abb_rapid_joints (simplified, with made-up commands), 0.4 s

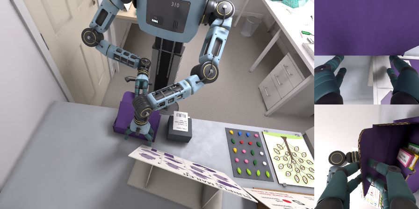R joints 38 31 -103 113 -58 -78 -76, 422 0 949, 96 29 -6, -6 0 -100, 0, tips 18 -6 130, 19 7 129, -19 5 128, -19 -9 129. L joints 56 8 -67 56 47 -79 -41, 574 60 848, 15 1 -99, -9 100 0, 101, tips 19 58 131, 19 -58 131, -19 -58 132, -19 58 131. Torso joints 767. Base. Camera 880 176 1582, -58 -11 -81, -32 94 10
T_ROB_R: MoveAbsJ [37.9,30.9,-102.7,112.6,-58.1,-77.5,-76.0], v10, fine, tool0;
T_ROB_R: g_MoveTo 0.0;
T_ROB_R: Set_thumb [18.2,-5.7,129.6];
T_ROB_R: Set_index [18.6,7.4,128.5];
T_ROB_R: Set_middle [-18.6,4.8,128.0];
T_ROB_R: Set_ring [-18.6,-8.7,129.3];
T_ROB_L: MoveAbsJ [56.3,7.8,-67.0,56.3,46.5,-79.0,-40.7], v10, fine, tool0;
T_ROB_L: g_MoveTo 100.6;
T_ROB_L: Set_thumb [18.7,58.4,131.2];
T_ROB_L: Set_index [18.6,-58.4,130.8];
T_ROB_L: Set_middle [-18.6,-57.7,131.6];
T_ROB_L: Set_ring [-18.6,57.8,131.2];
Set_torso [767.0];
Set_base [0.0,0.0,0.0];

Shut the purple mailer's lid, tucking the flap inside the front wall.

T_ROB_R: MoveAbsJ [35.7,24.7,-106.5,94.3,-78.7,-83.2,-64.5], v200, fine, tool0;
T_ROB_R: Set_thumb [18.1,12.1,119.1];
T_ROB_R: Set_index [18.6,-18.5,112.7];
T_ROB_R: Set_middle [-18.6,-15.9,115.0];
T_ROB_R: Set_ring [-18.6,21.7,108.2];
T_ROB_L: MoveAbsJ [56.3,7.7,-67.1,56.1,46.5,-79.0,-40.9], v10, fine, tool0;
T_ROB_L: g_MoveTo 99.3;
T_ROB_L: Set_thumb [18.7,57.4,131.2];
T_ROB_L: Set_index [18.6,-58.1,130.9];
T_ROB_L: Set_middle [-18.6,-58.1,131.5];
T_ROB_L: Set_ring [-18.6,58.2,131.1];
Set_base [-0.1,0.1,0.0];
